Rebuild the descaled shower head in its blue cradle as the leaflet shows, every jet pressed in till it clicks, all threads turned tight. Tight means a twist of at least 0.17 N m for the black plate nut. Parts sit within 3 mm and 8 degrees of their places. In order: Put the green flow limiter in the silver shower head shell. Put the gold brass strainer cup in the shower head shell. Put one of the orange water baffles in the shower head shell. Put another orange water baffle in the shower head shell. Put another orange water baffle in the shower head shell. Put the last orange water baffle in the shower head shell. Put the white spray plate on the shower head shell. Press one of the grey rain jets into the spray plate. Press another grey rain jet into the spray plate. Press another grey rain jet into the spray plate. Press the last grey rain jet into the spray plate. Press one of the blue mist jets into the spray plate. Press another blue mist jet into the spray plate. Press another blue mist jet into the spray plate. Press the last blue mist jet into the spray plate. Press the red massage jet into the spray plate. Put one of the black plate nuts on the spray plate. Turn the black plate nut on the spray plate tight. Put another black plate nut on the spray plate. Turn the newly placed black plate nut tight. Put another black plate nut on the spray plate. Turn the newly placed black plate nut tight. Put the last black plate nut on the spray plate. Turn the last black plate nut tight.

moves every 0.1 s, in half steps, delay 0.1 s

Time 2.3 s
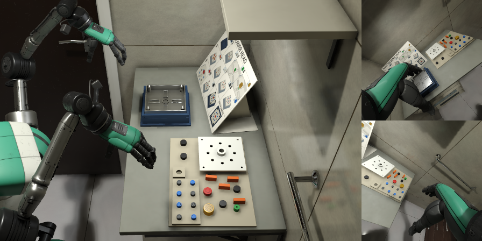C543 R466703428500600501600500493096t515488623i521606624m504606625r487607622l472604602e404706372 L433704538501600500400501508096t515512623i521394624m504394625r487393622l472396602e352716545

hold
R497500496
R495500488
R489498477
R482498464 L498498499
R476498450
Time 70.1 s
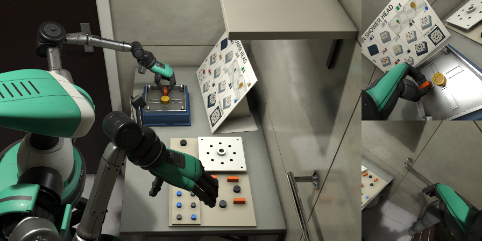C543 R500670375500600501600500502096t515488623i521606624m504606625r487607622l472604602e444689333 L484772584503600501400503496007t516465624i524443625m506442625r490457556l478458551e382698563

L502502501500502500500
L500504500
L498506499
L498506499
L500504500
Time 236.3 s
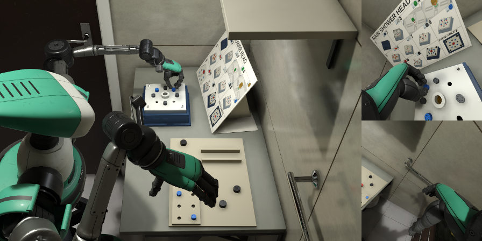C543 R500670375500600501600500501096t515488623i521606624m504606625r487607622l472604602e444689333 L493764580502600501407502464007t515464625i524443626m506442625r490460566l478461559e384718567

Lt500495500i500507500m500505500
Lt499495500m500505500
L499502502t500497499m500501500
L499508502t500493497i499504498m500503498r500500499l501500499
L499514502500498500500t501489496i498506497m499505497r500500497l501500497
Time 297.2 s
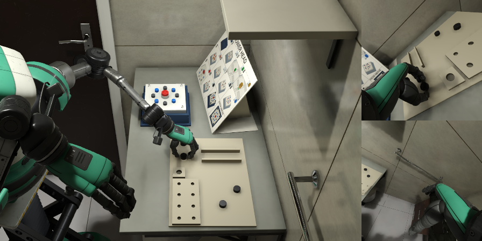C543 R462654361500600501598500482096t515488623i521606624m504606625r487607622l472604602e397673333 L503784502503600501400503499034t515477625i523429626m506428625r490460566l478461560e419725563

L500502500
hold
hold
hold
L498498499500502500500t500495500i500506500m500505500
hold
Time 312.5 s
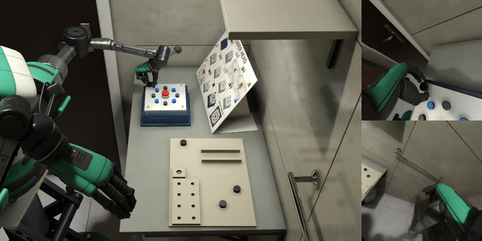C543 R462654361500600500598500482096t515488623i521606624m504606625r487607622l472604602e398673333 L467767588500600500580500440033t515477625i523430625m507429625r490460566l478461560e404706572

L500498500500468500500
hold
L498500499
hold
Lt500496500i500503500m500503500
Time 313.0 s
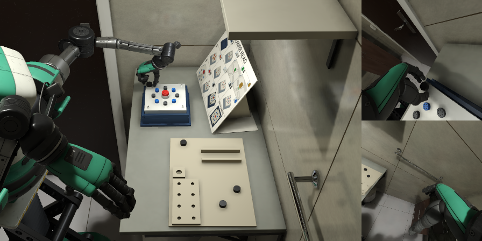C543 R462654361500600501598500482096t515488623i521606624m504606625r487607622l472604602e398673333 L466767588500600500588500452033t515477625i523430625m507429625r490460566l478461560e406706571

L501500498500502500500t500494500i500505500m500505500
L501502498t500494500i500505500m500505500
L501500498500502500500t500495500i500505500m500505500
L498500499500504500500t500495500i500505500m500505500
Lt500499500i500501500m500501500
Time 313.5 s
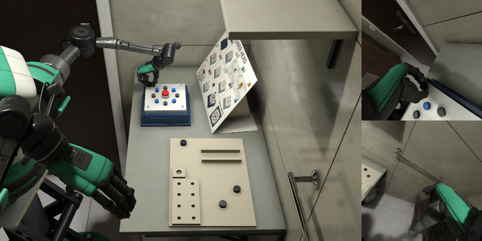C543 R462654361500600501598500482096t515488623i521606624m504606625r487607622l472604602e398673333 L467767588500600500586500450020t515471625i524436626m507436626r490460566l478461560e406706571

L500500500500502500500t500494498i500502499m499502499l501500499
L500500500500502500500t501488496i499505498m499504498r500500497l501500497
L500500500500508500500t501485495i499507498m499506497
L500498500500526500500r500500497l501500497
L500498500500550500500i499508498m500507498r500500497l501499497
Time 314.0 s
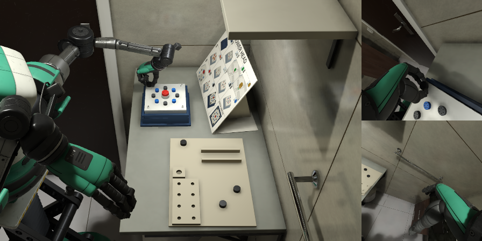C543 R462655361500600501598500482096t515488623i521606624m504606625r487607622l472604602e398673333 L467767588500600500581500442017t516468624i524436625m506437625r490460563l479461557e404706572

Re498500499 L498498499500578500500e444516510
L498498499499598502500t500492498i499506499m501504499r500500497l500500498
L500500500499608502500t500491497i499506498r500499497l500500498
L500500500500610500500t500489497i499507498m500505498l500500498
L498500499498610499500t500487497i499507498r500499498l500499498e394514494
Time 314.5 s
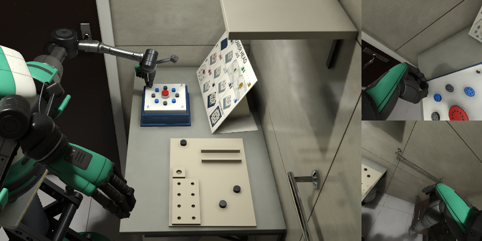C543 R462654361500600501598500482096t515488623i521606624m504606625r487607622l472604602e398673333 L466767588500600500508500400018t515469624i523437625m506437625r490460559l479460553e384710574

L498500499497610501500t501486496m500506497r500499498
L498500499498610499500l500499499e404510479
L498500499498610499500i499508498r500499499l500499499
L499500497498606499500l500499499
L499502497497602501500e468462491
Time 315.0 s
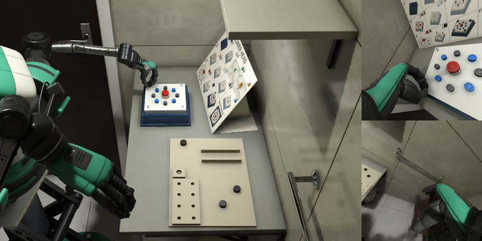C543 R462654361500600501598500482096t515488623i521606624m504606625r487607622l472604602e398673333 L466767588500600500420500440017t515469624i524436626m507437625r490458557l478459551e362710569

L500502500498594499500t501487496r499499499e494458499
L500500500498586499500
L500500500498582499500
L500500500498588499500
L500500500498596499500e550540514
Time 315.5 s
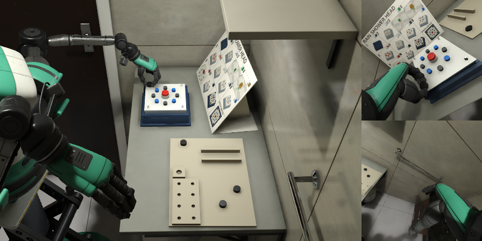C543 R462654361500600501598500482096t515488623i521606624m504606625r487607622l472604602e398674333 L466767588500600500401500516017t515469624i524437626m507437625r490458556l478458551e364708570

L501500498500602500500
L501500498500608500500
L501500498499610502500
L501500498499610502500
L499500497499612502500
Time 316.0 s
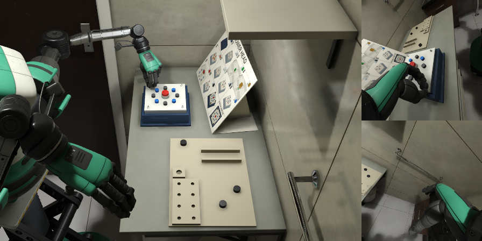C543 R462654361500600500598500482096t515488623i521606624m504606625r487607622l472604602e398673333 L466767589500600500458501591017t514469624i524437625m507437625r490458556l478458551e387710574

L498500499500612500500
L498498499500610500500
L498498499501610503500
L499500497501610503500
L501500498501608503500
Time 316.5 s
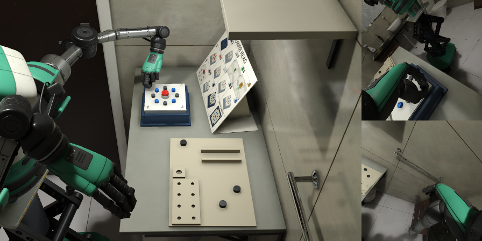C543 R462654361500600500598500482096t515488623i521606624m504606625r487607622l472604602e398673333 L466767588501600499554501584017t515470624i524437625m507438625r490458556l478458551e412706569

L500498500501592503500
L500498500502568501500e513488498
L500498500502538501500
Lt501490497i499505498m500502499r500499500
L497500501t501490498
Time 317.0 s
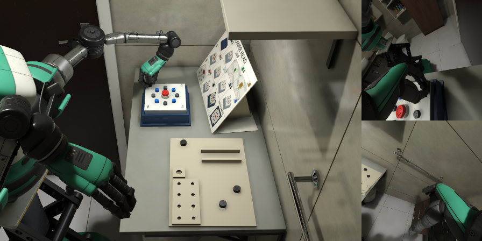C543 R462654361500600500598500482096t515488623i521606624m504606625r487607622l472604602e397673333 L467767588500600499589501546017t515469624i524437626m507437625r490457556l478458551e417704567

hold
Lt501492498
Lt500497499i500502500m500501500
L497498501500496500500t500501500i500499500m500499500
L497498501500478500500t500501500
L497496501501456498500t500501500i500498500m500498500
L497496501501430498500t501502500i500497500m500498500
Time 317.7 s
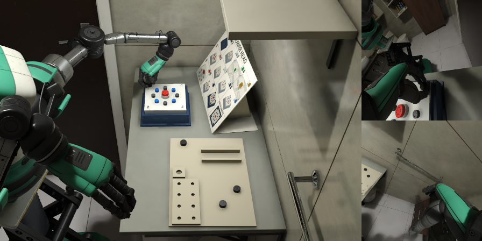C543 R462654361500600501598500482096t515488623i521606624m504606625r487607622l472604602e397673333 L466767588500600500583501555021t515472625i524436625m507436625r490457556l478458551e416704568

L497498501500410500500t501505500i500495500m500495500r500501501l500500501
L497500501500400500500i500495500r500502503l500501504
L498500499501398498500t500503500r500503505l500501503
L498500499501398498500m500498500r500501506l501502505e413522520
L498500499501398498500l501500503
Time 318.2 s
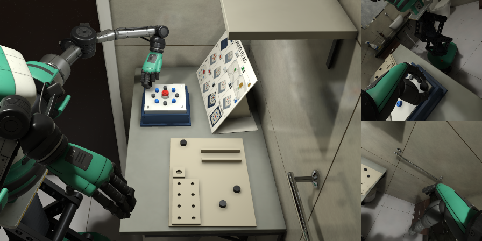C543 R462654361500600501598500482096t515488623i521606624m504606625r487607622l472604602e398673333 L466767589500600500514500599032t515476625i524430625m507430625r490460560l478460554e401707572

L500500500501398498500r500499503l500500503e395540508
L500498500501398498500r500500502l500500502
L499500497499398497500r500500502
L498500499501396498500
L501498498502396497500r500501501l501500501
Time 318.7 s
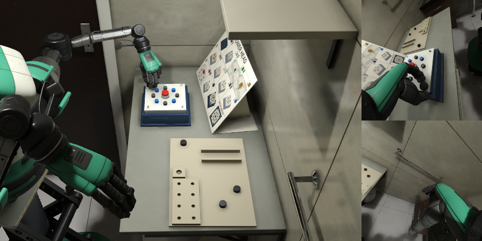C543 R462654361500600500598500482096t515488623i521606624m504606625r487607622l472604602e397673333 L466767589499600499428500570033t515477625i524429625m507429625r490459565l478460558e374715572

L501498498504398497500r500501501
L501498498503406499500e440476485
L501498498501412498500l500501501
L502500497501414498500e474476493
L502498497501416498500e490488497
